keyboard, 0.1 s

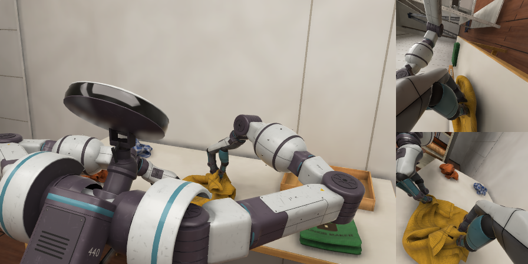R 95 590 1343, 0 100 0, -76 0 65, 0, tips 21 45 154, 30 66 155, 5 64 156. L -75 631 1257, 33 70 64, -92 10 37, 0, tips 21 -43 155, 29 -63 155, 5 -63 155. Base. Camera 1487, 1 30 96, 100 -3 0

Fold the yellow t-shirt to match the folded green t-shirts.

R> d2 r2 w2
